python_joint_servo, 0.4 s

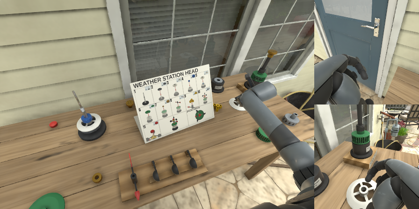R joints 5 51 2 79 21 -55 98, 580 -653 861, 55 13 -82, 11 -99 -8, 36, tips 17 11 113, 27 82 114, 6 43 75, -13 40 66. L joints -40 66 58 105 82 -68 50, 395 656 1085, 40 -41 -82, -61 -79 10, 24, tips 17 -18 107, 26 -74 109, 6 -43 75, -13 -40 67. Torso joints 643. Base. Head -17 44. Camera 128 -24 1402, 69 -21 -70, -29 -96 0
right.servo_j([0.093, 0.895, 0.040, 1.371, 0.359, -0.954, 1.710])
right.gripper.move(0.036)
right.move_thumb(0.017, 0.011, 0.113)
right.move_index(0.027, 0.082, 0.114)
right.move_middle(0.006, 0.043, 0.075)
right.move_ring(-0.013, 0.040, 0.066)
left.servo_j([-0.691, 1.155, 1.019, 1.829, 1.430, -1.182, 0.872])
left.gripper.move(0.024)
left.move_thumb(0.017, -0.018, 0.107)
left.move_index(0.026, -0.074, 0.109)
left.move_middle(0.006, -0.043, 0.075)
left.move_ring(-0.013, -0.040, 0.067)
torso.move(0.643)
base.move(0.000, 0.000, 0.000)
head.move(-0.293, 0.773)

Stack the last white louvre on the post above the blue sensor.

right.servo_j([0.273, 0.808, -0.023, 1.000, 0.175, -0.864, 1.875])
right.move_thumb(0.017, 0.010, 0.112)
right.move_index(0.026, 0.082, 0.114)
right.move_ring(-0.013, 0.040, 0.067)
left.servo_j([-0.691, 1.153, 1.020, 1.829, 1.431, -1.182, 0.871])
left.move_thumb(0.017, -0.018, 0.108)
left.move_middle(0.006, -0.044, 0.074)
